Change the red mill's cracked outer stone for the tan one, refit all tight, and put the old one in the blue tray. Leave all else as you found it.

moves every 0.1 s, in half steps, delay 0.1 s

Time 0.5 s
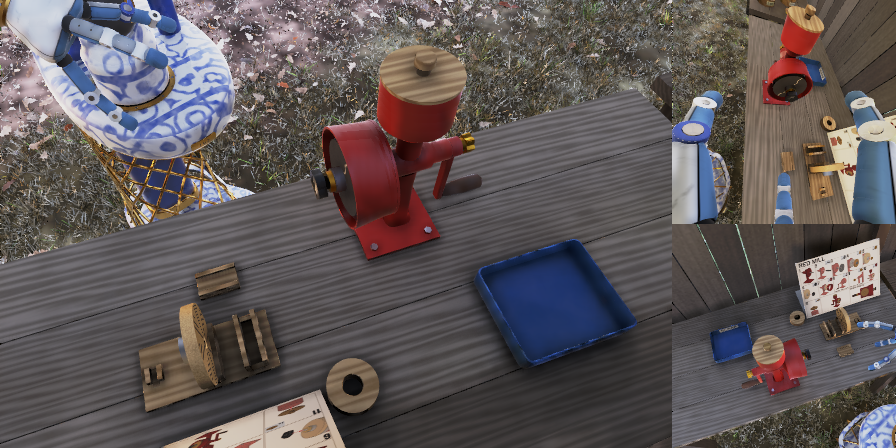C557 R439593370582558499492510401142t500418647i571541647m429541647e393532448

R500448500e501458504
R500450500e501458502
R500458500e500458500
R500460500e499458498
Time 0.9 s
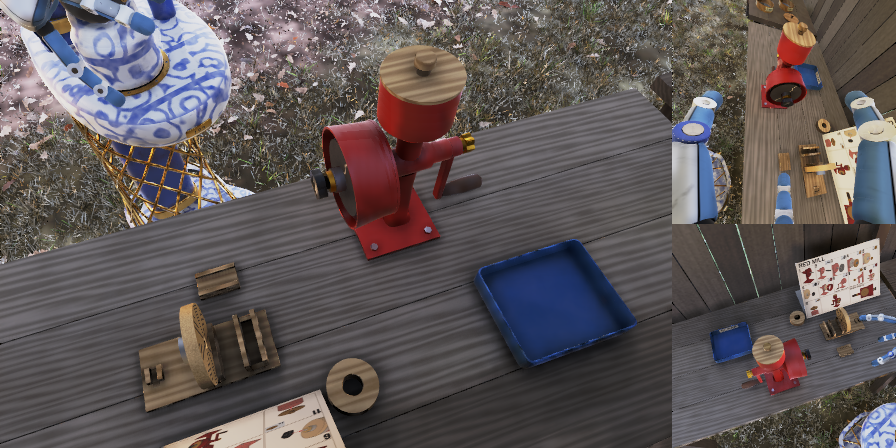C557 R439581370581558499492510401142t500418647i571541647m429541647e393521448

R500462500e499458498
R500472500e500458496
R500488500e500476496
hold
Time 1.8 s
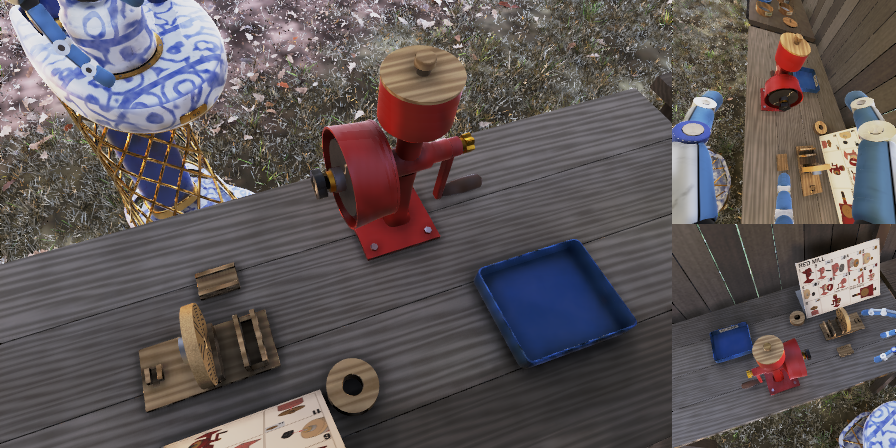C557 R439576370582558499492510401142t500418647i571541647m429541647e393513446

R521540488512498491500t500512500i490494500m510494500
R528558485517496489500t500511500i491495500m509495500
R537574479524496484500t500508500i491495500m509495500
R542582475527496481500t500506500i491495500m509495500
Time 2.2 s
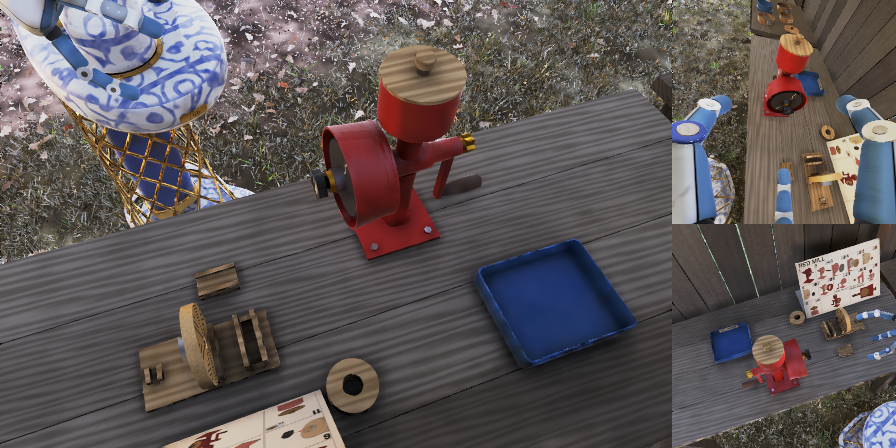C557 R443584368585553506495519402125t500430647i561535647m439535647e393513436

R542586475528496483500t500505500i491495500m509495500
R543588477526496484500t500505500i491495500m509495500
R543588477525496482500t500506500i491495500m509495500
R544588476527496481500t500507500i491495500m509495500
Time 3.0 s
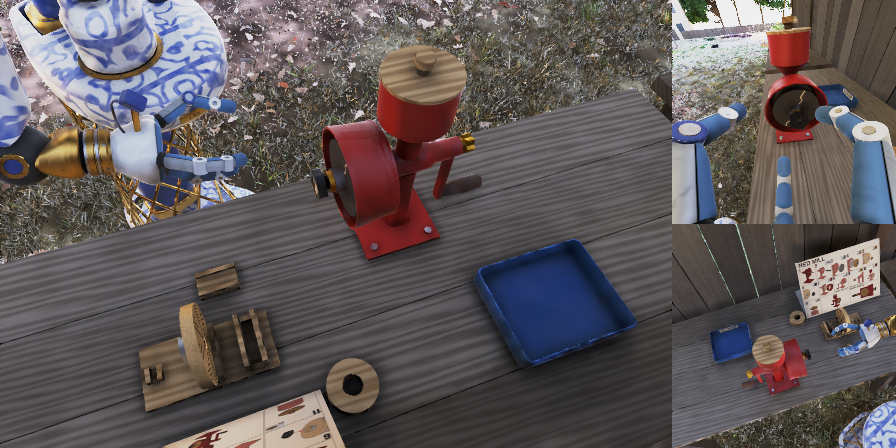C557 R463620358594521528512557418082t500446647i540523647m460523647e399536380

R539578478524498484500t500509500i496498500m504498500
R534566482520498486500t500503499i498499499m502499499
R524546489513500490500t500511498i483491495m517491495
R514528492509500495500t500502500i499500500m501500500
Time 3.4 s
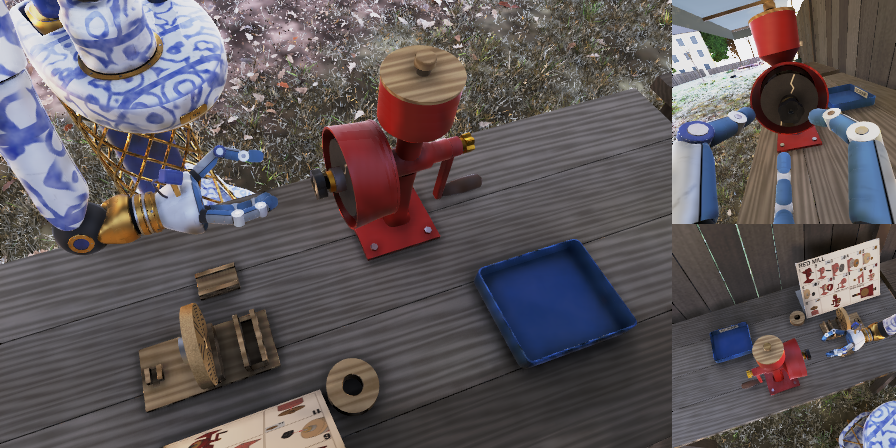C557 R471637354594504534522568431067t500455647i535520647m465520647e402560363

R506512498t500505501
Rt500501501
hold
hold
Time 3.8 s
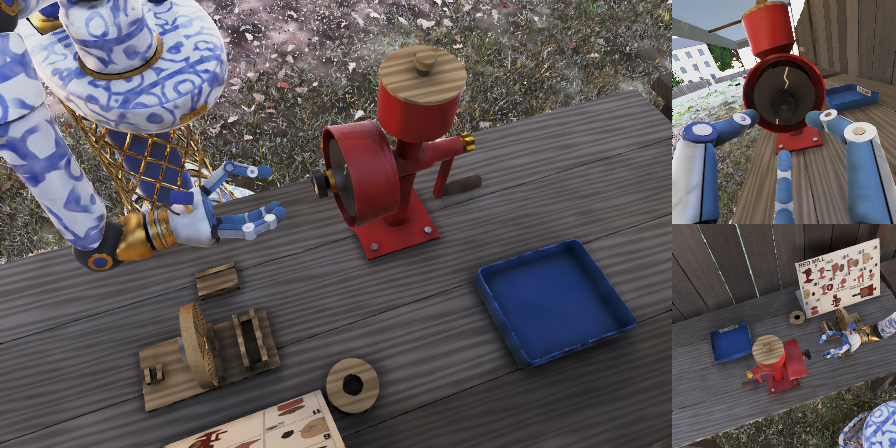C557 R473641353594500534524570433061t500461647i533519647m467519647e402565361

hold
R504498500504500500500
R511498502510500503500
R522498507515500505500
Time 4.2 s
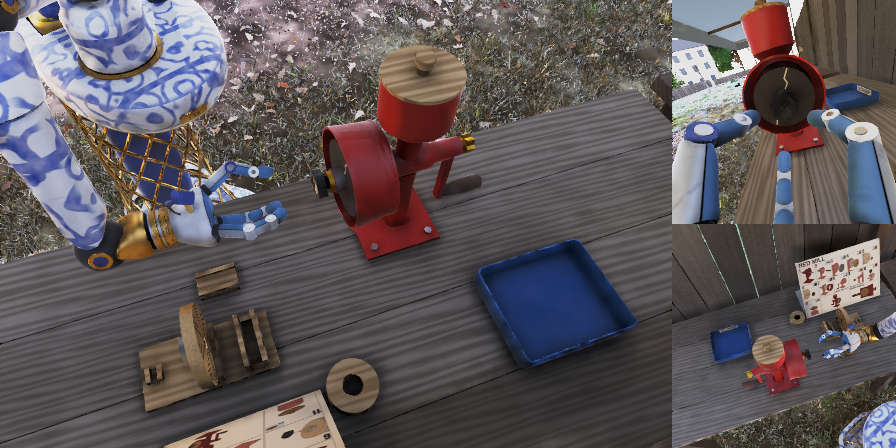C557 R474641353594500534524572435062t500461647i533520647m467520647e403565361

R530496510520500507500
R534496510528500511500
R539496513530500512500
R539494513532500511500
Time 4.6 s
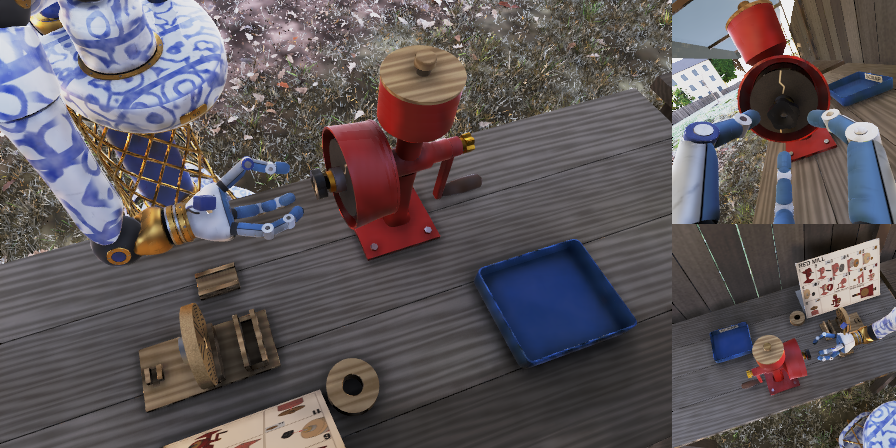C557 R480640355594500534519584449062t500461647i533520647m467520647e406565361

R537496511532502511500
R531498509528502511500
R524498508523500508500
R517498506517500506500
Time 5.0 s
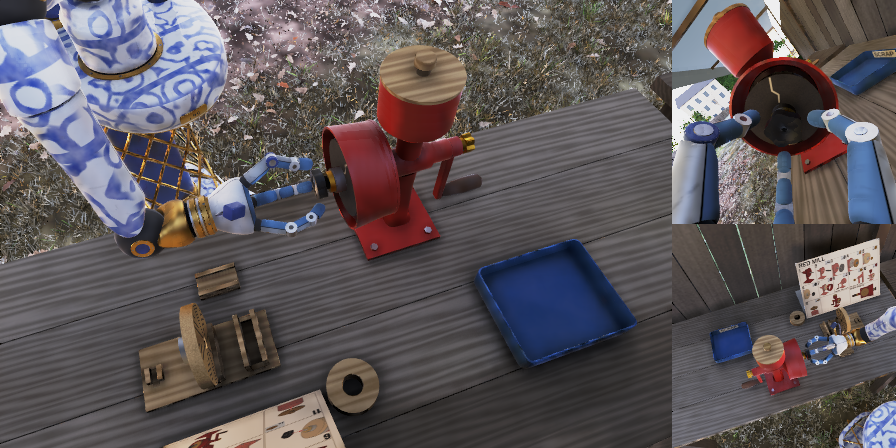C557 R489639358594500534511595470062t500461647i533520647m467520647e411564363

R510500505515500505500
R505500502527500509500
R500498500545500517500
R500498500565500524500
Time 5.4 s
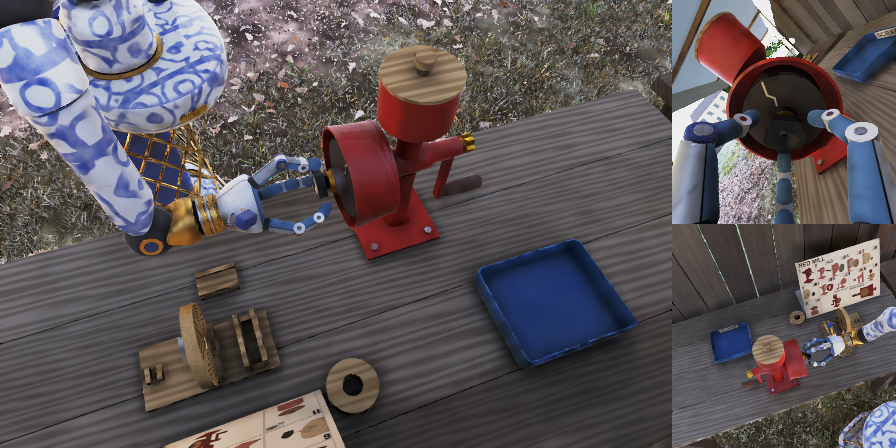C557 R490639359594500534505599487062t500461647i533520647m467520647e412565363

R500500500580500529500
R500500500587500531500
R498500501587502531500
R498500501587502531500
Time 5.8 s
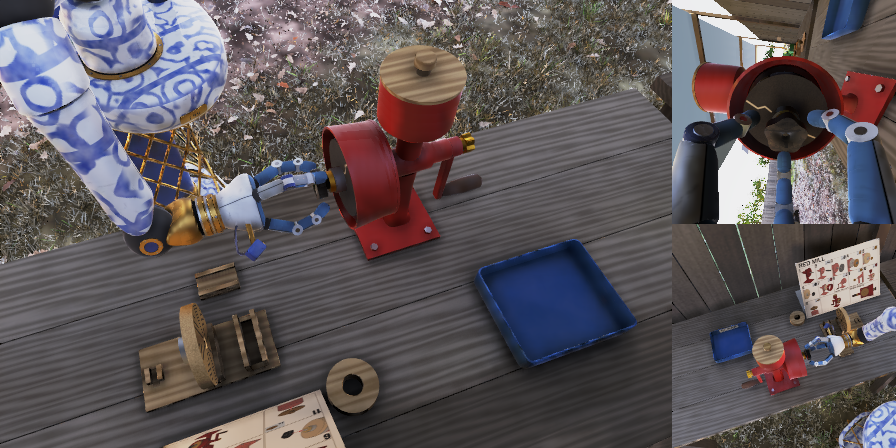C557 R490639359594500534484588545062t500461647i533520647m467520647e412564363

R500500500587500531500e510498503
R500500500587500531500
R500498500587500531500
R500498500587500531500
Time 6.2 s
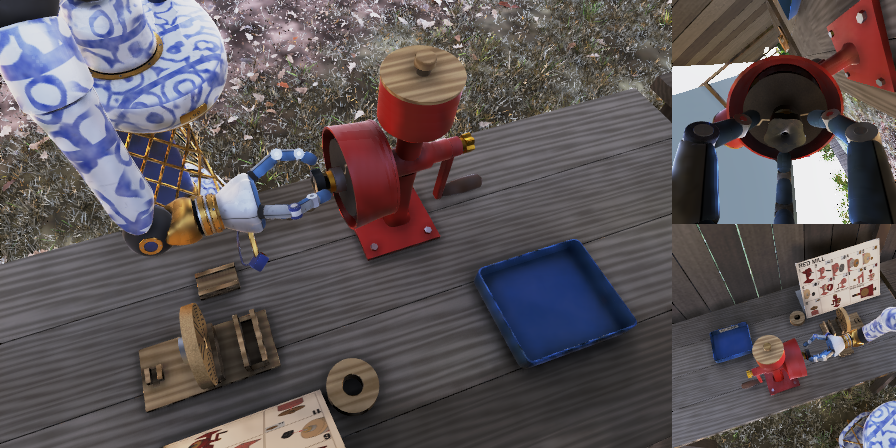C557 R490639359594500534468528590062t500461647i533520647m467520647e413564363

R500500500584500529500t500503500i497498500m503498500
R500500500572500526500t500506500i495497500m505497500
R499498498556500521500
R500498500530500512500t500506500i495497500m505497500
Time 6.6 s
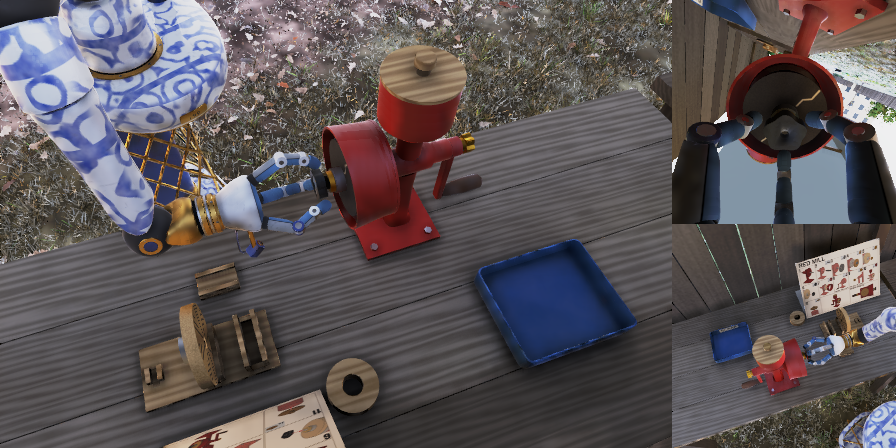C557 R490639359594500534468472590053t500466647i530517647m470517647e414564363

R500500500510500503500t500506500i495497500m505497500
Rt500506500i495497500m505497500
R500500500497500499500t500506500i500500499m505497500
Rt500501500m505497500
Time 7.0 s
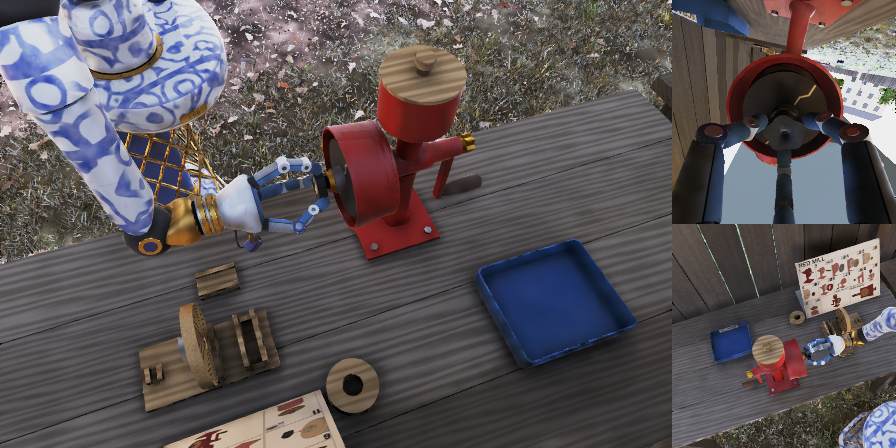C557 R490639359594500534468468589044t500471647i528516647m475515647e414564363

Rt500507498i491494497m507496497
Rt500517493i478487491m519489490
Rt500526488i468482483m529483482
R500498500496500500500t500532483i462478476m536480475
R500498500476500492500t500532482i461478474m537479473
R498498501452500482500m537480474
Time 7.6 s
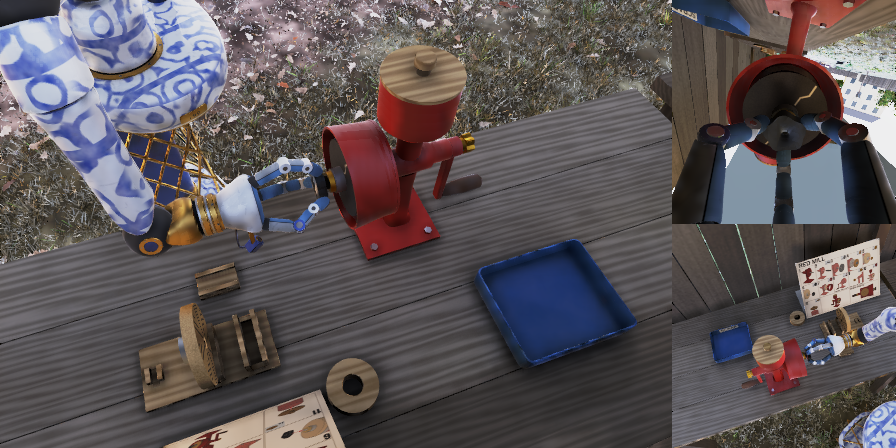C557 R490639359594500534468470590040t500473646i526515646m477513646e414564363

R498498501430500474500t500531483e502502499
R497498499412500468500
R497498499405500466500
R497500499403500465500
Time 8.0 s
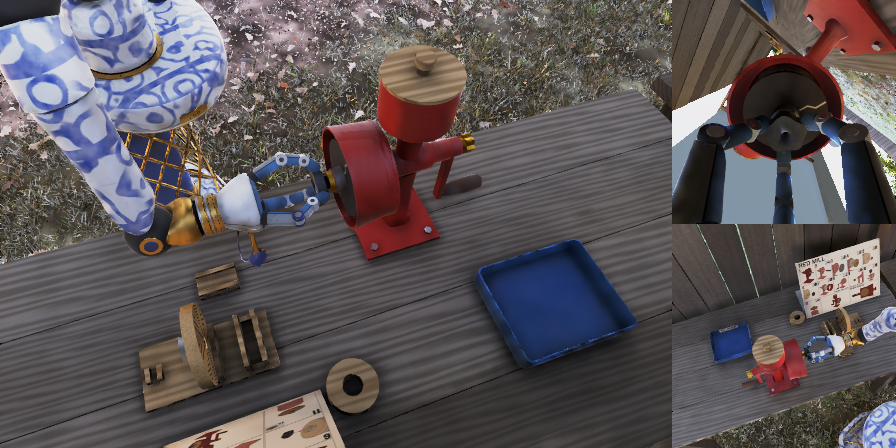C557 R490639359594500534468531589039t500474646i526515646m477513646e413564363

R497500499403500465500
R497500499403500467500
R497500499403500467500
R497500497405500466500e500502500
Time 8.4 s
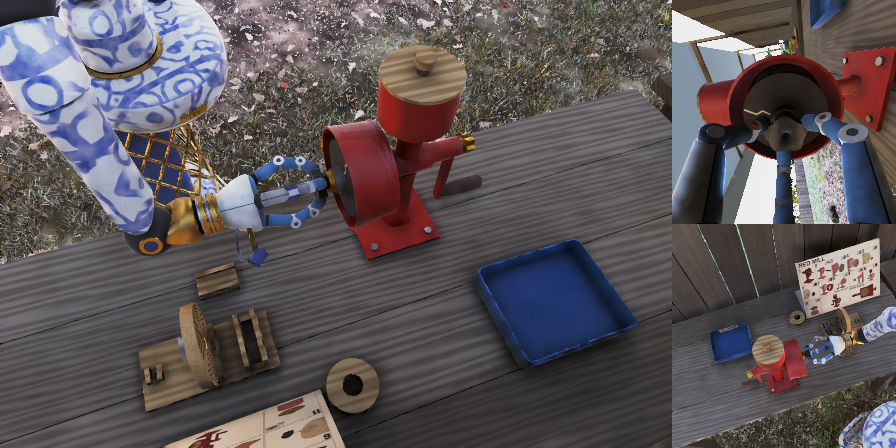C557 R490639359594500534484589543039t500474646i525516646m476513646e412564363

R497500497405500464500
R499500496403500465500
R499498496403500467500t500530484i463476474m538481473
R499498496403500467500
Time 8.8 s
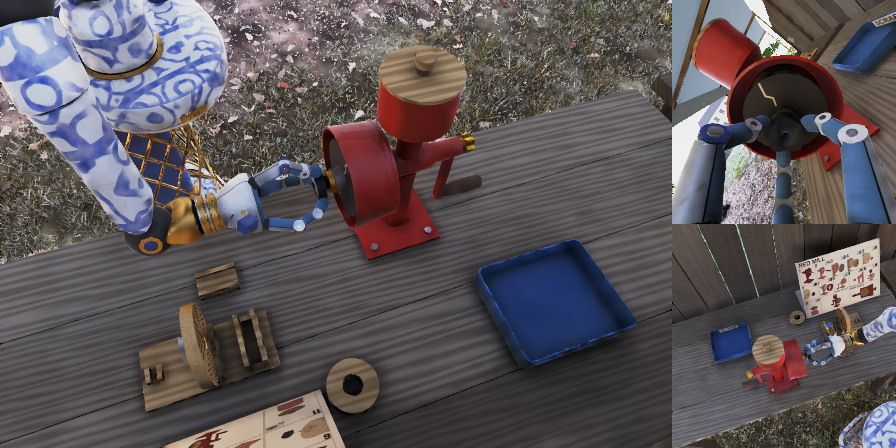C557 R490639359594500534509596473039t500474646i524516646m476513646e412564363

R498498494405500464500
R498498494405500464500
R496498495403500467500
R496496495403500467500i465476475m540482473e498498501
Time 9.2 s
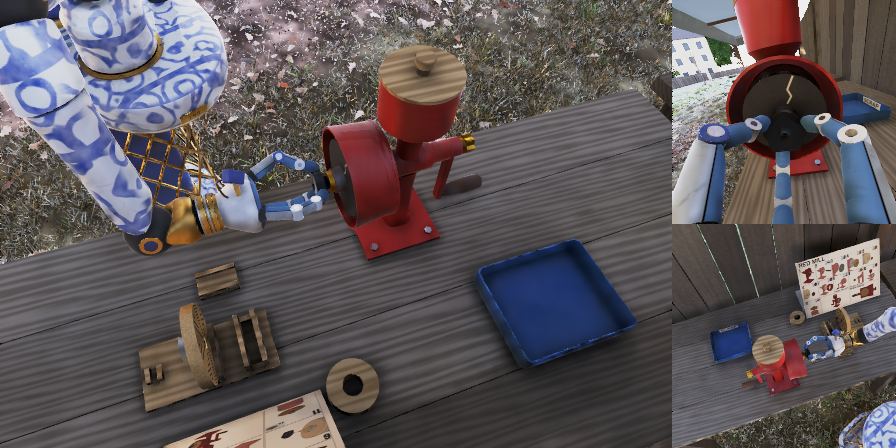C557 R490640359594500534529549418039t500474646i524516646m475512646e410565362

R496496495405500464500
R496496495403500465500
R496496495403500467500
R497494497405500466500m541483472
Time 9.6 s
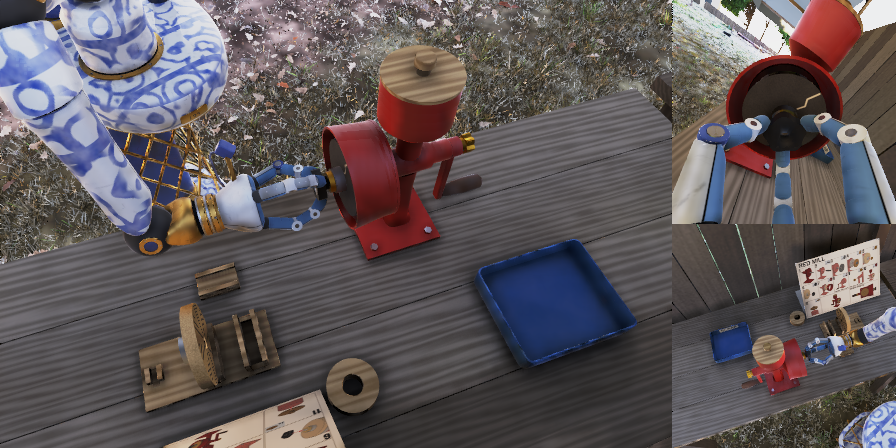C557 R490640359594500534533484407039t500473646i524515646m475512646e409565362

R497494497403498465500
R497494497403498465500
R495494498403500465500e496496500
R495494498405500466500
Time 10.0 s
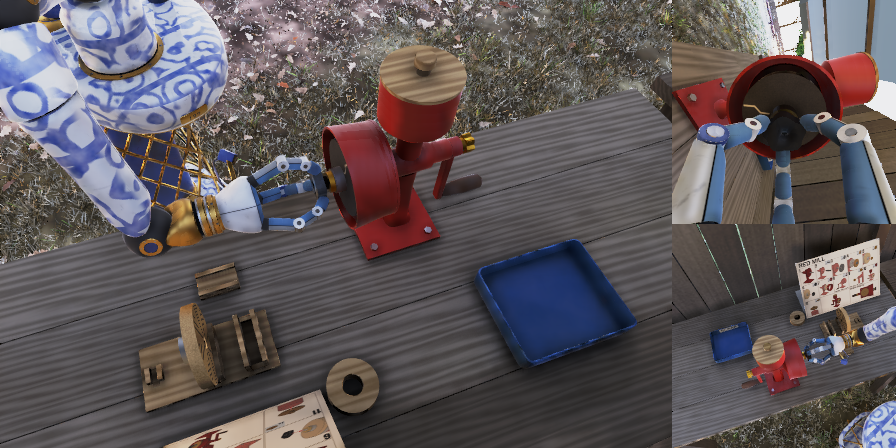C557 R490640359594500534521420443039t500473646i525515646m476513646e407566361

R495494498420500471500
R495494498440500478500
R496496500465500488500
Rm539483473
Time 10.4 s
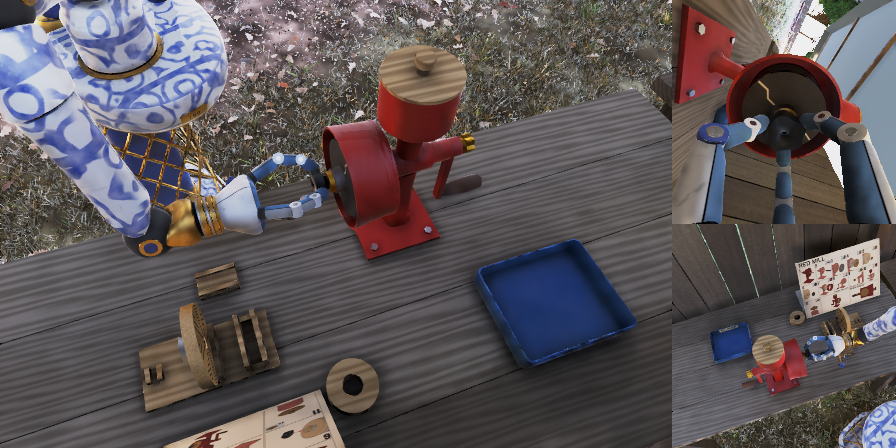C557 R490640358594500534500400502039t500473646i526513646m477513646e407566361

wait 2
Rt500517493i479488490m522491489
Rt500499500i499500500m501500500
R494496500503500501500i501500500m499500500
Rt500499500i501501500m499501500
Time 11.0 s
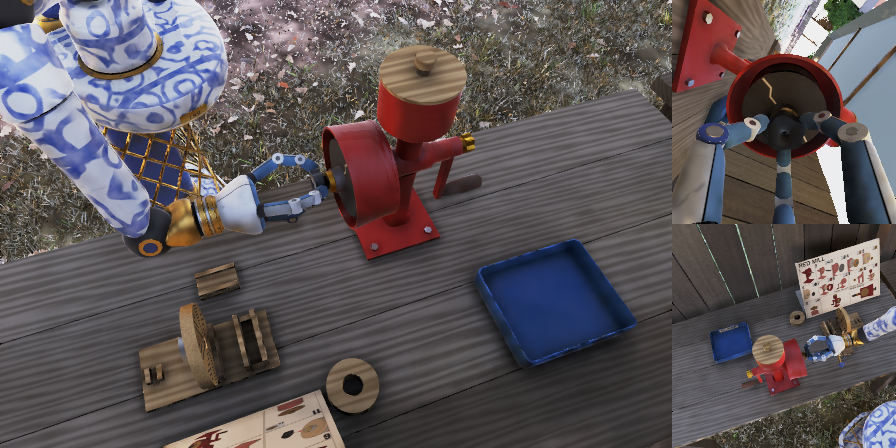C557 R490640358594500534499400504041t500471646i527514646m477513646e406566361

R496498501504500500500t500500499i501501500m499501500
R498498501507500502500t500499500i501502500m499502500
R500500500527500509500t500495499i505504500m493505499
R500500500552500518500t500494500i503503500m494504500
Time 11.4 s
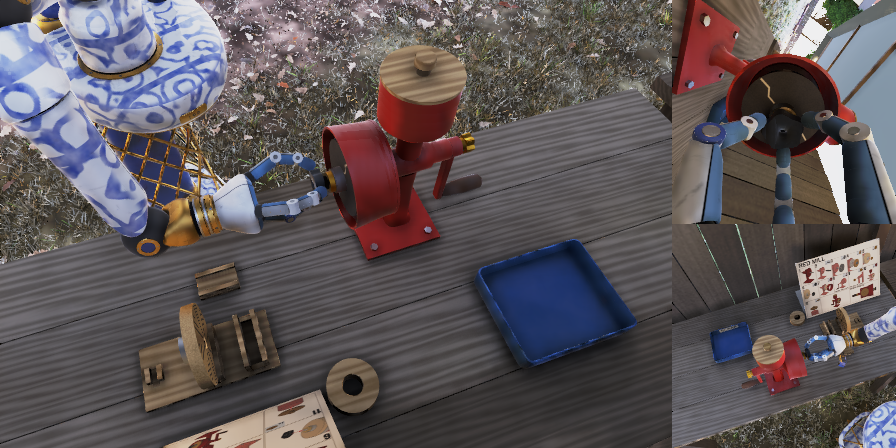C557 R489639358594500534500400499047t500468647i529515647m474515647e406565361

R500500500577500528500
R501500502595500534500t500498500
R501500502600500536500
R500500500602500536500t500501500e512498504
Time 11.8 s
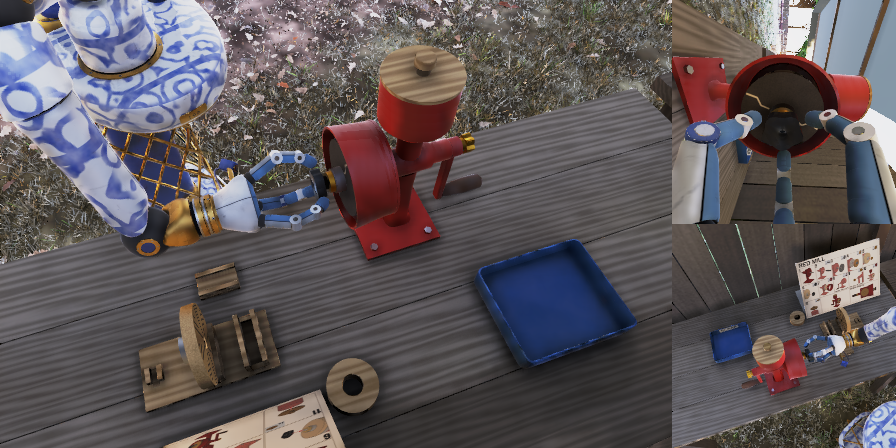C557 R489639358594500534521421442057t500463647i531518647m469518647e407565362

R500500500602502536500
R502500499602502536500
R500498500602500536500
R500500500602500536500
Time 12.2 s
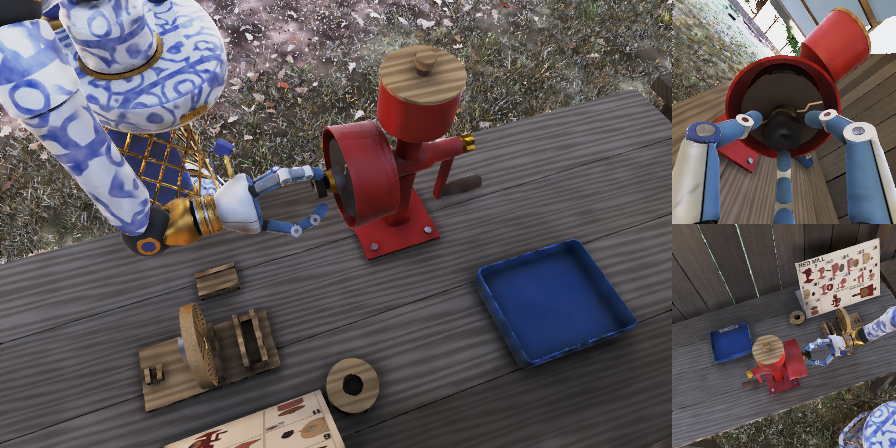C557 R489639358594500533533490406056t500464647i531518647m469518647e409565362

R500500500602500536500
R500500500602500536500
R500500500602500536500e512498504
R501500502602500536500
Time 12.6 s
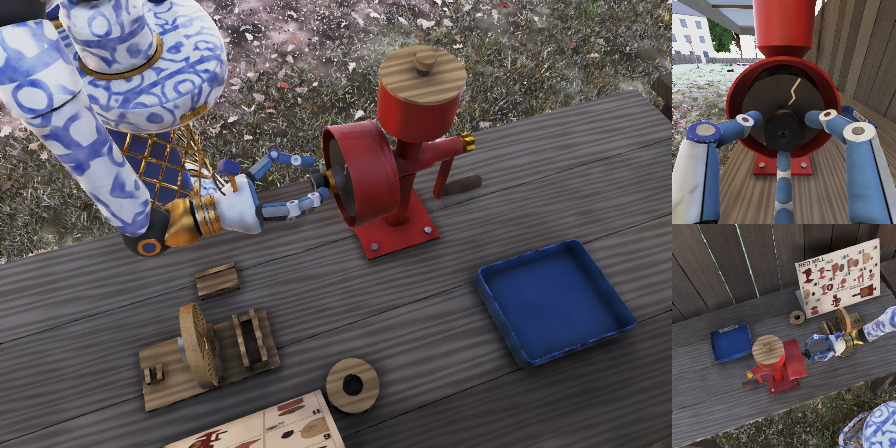C557 R489639358594500534528558423056t500464647i531518647m469518647e410565362

R503498501603500537500
R500500500603502537500
R500500500602502536500
R500500500602500536500
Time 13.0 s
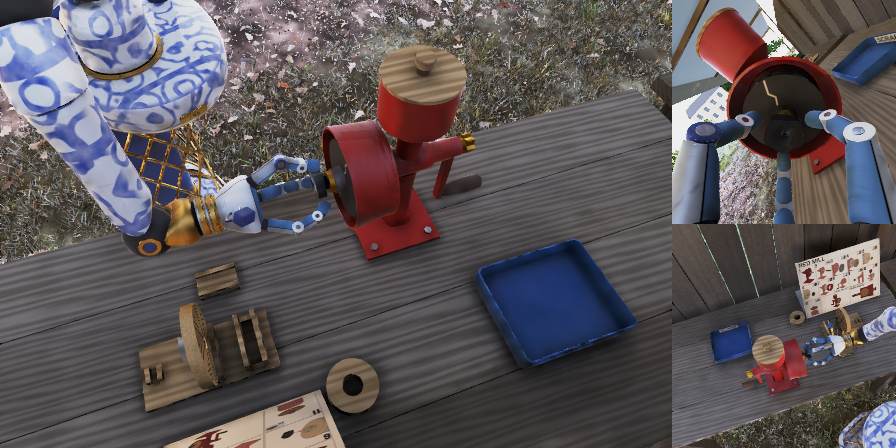C557 R490640359594500534501600497056t500464647i531518647m469518647e412565363

R500500500602500536500
R500500500602500536500
R500500500602500536500
R500500500603500537500e510496505
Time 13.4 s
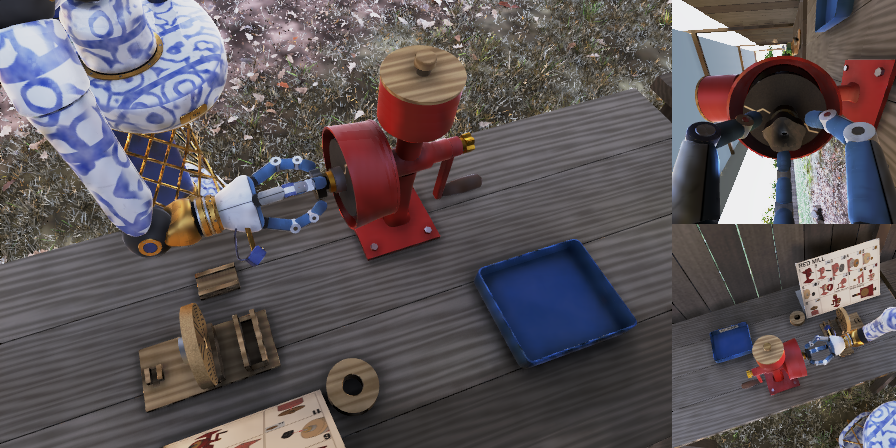C557 R490640358594500534476571566056t500464647i531518647m469518647e412565363

R501498502603500537500
R501498502602500536500
R500500500600502536500
R500500500602500536500
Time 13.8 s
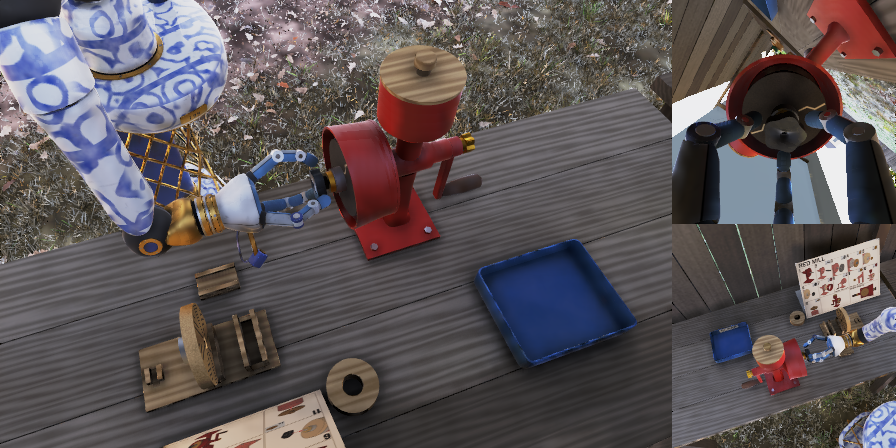C557 R490640359594500534466508594056t500464647i531518647m469518647e414565363

R500498500602500536500
R499500498600500536500t500503500i497499500m503499500
R500500500585500531500t500505500i496498500m505498500
R500500500564500522500t500505500i496498500
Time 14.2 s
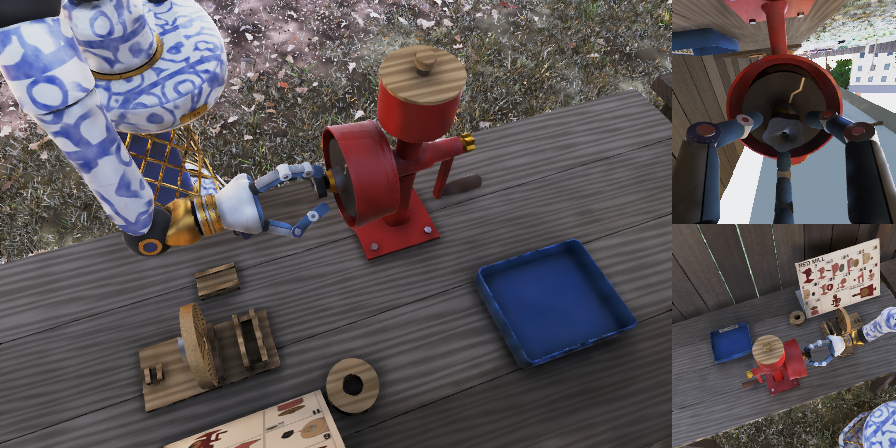C557 R490640359594500534477427564054t500465647i530517647m470518647e414564363

R500500500535500512500t500505500i496498500m504497500
Rt500505500i496498500m504497500
Rt500505500i496498500m504497500
R500498500t500499500i500500499m502499500
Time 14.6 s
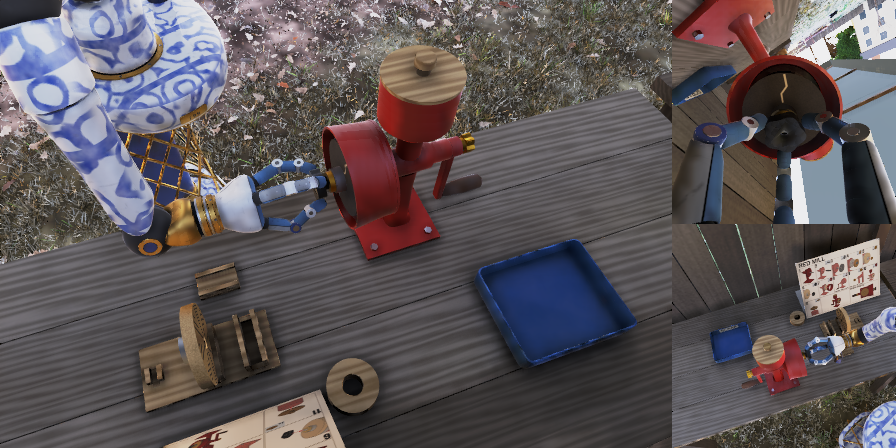C557 R490640359594500534483413547044t500471647i527515647m474515647e414564363

R500498500497500499500t500512496i485491494m515492494
R500498500492500497500t500524489i471483484m528484484
R500500500473500491500t500533482i462478474m537479473e507500502
R500500500448500482500t500531483m536479474
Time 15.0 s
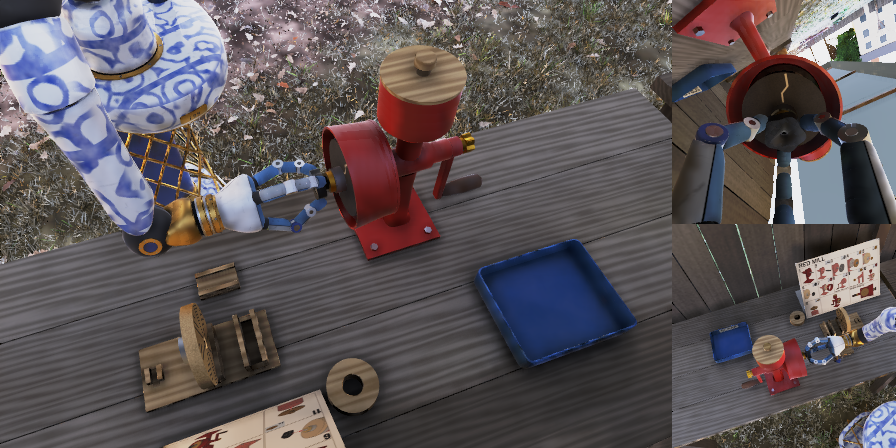C557 R490640359594500534481418554040t500472646i525515646m476513646e415564364

R498500501423500472500m536480475
R498500501407500465500t500530484i464477475
R497500499400500464500
R497500499398500464500
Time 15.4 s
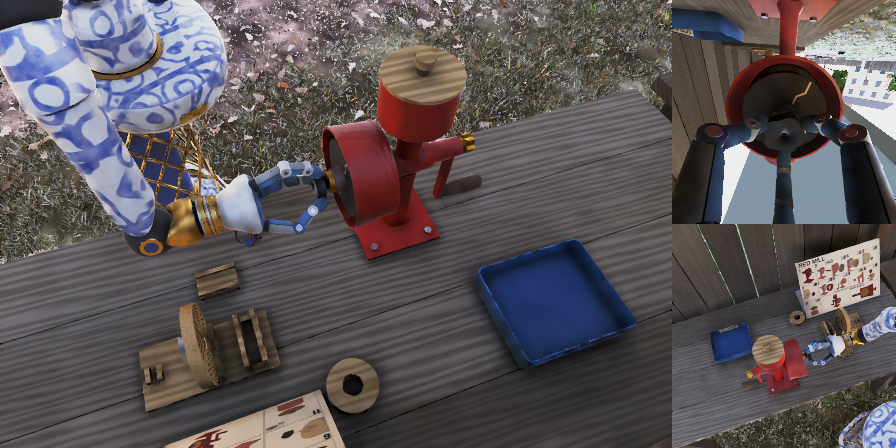C557 R490640359594499534467474591039t500473646i524516646m477513646e414565363

R497500499396500465500
R497500499398500464500e500498500
R497500499397500463500
R497500499397500463500i465476475
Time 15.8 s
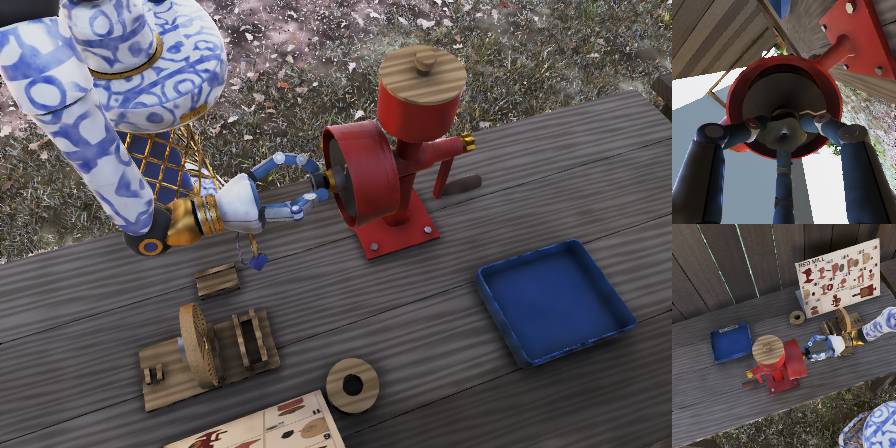C557 R490640359594500534469544584039t500473646i524516646m477513646e413564363

R497500499398500464500
R497500499398500464500
R497500499397500463500
R497500497397500463500e500500500
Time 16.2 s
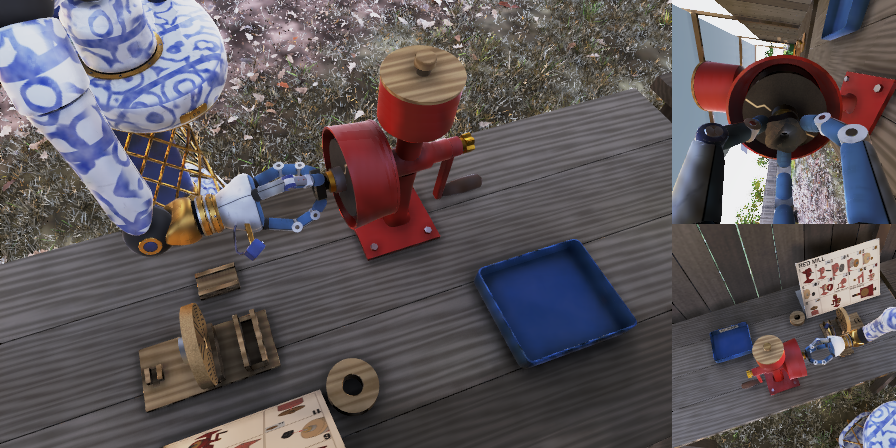C557 R490640359594500534494598518039t500473646i524515646m477514646e412565363

R497500497398500464500
R497500497398500464500
R497498497398500464500
R497498497397500463500
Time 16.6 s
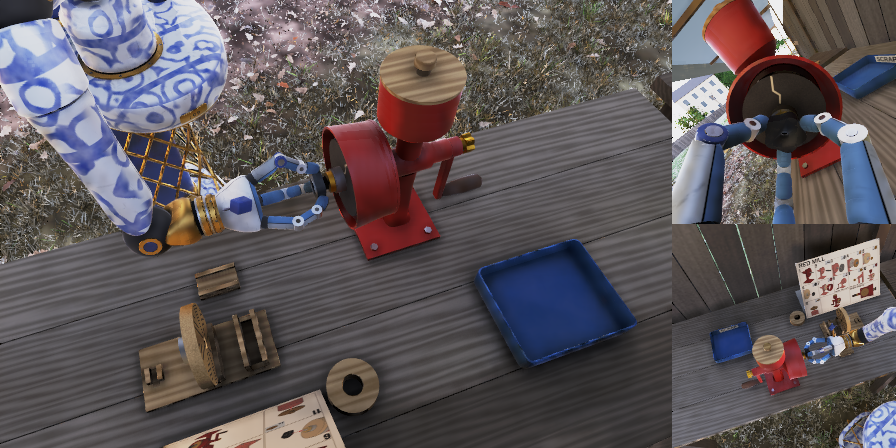C557 R490640359594500534517587453039t500473646i524515646m477513646e412565363

R497498497397500463500
R497498497396500463500i466475475
R497498497396500465500
R497498497398500464500e498498501
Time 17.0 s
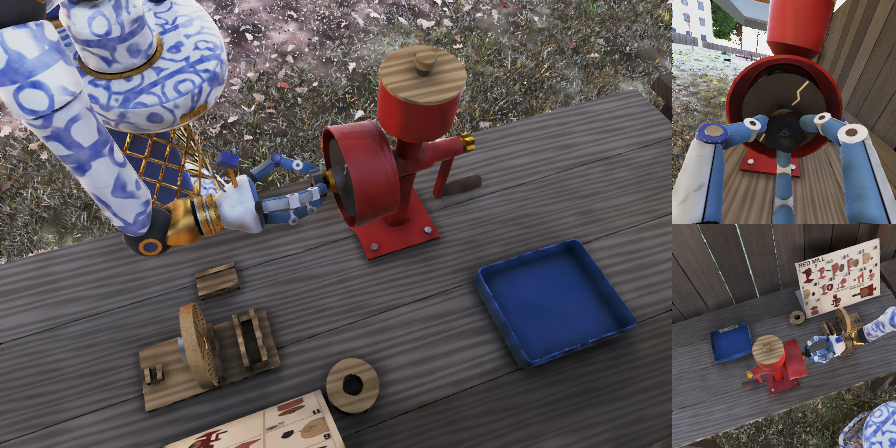C557 R490640359594500534533513407039t500473646i525515646m477513646e409565362

R497498497397500463500
R495498498397500463500
R495498498398500464500
R495498498398500464500
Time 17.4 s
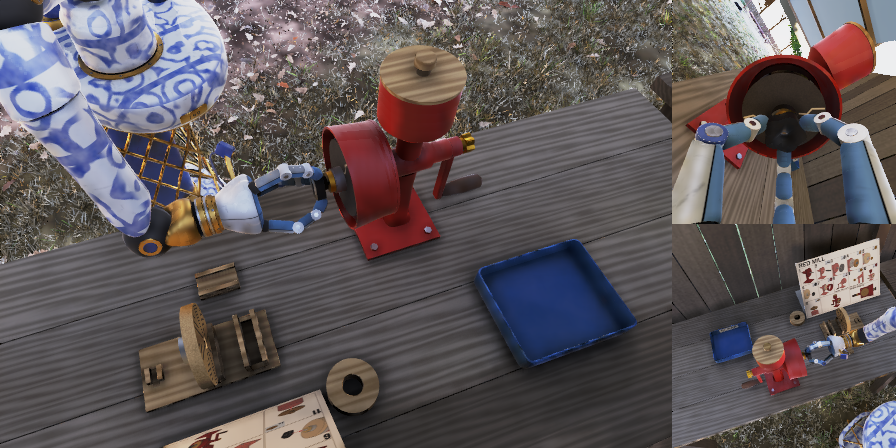C557 R490640359594500534528445422039t500473646i525515646m477513646e409565362

R495498498398500464500
R496498500401500466500
R496498500413500469500e498498501
R496498500433500477500
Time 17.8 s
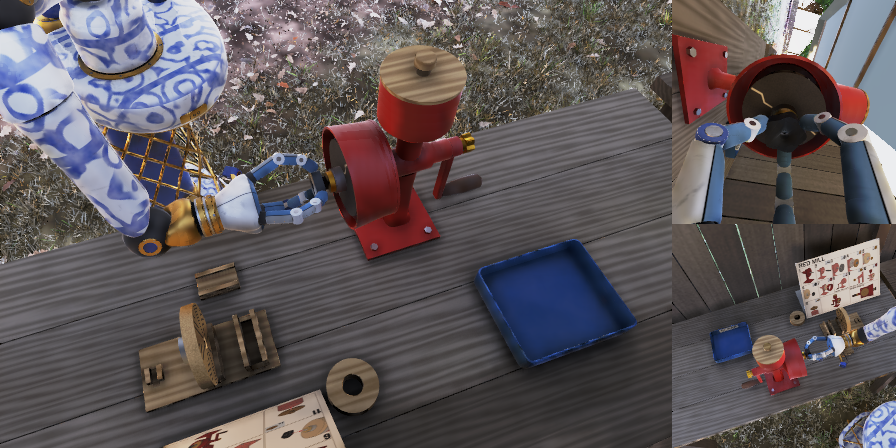C557 R490640358594500534504401488039t500473646i525515646m477514646e407566361

R496498500463500487500
hold
hold
hold
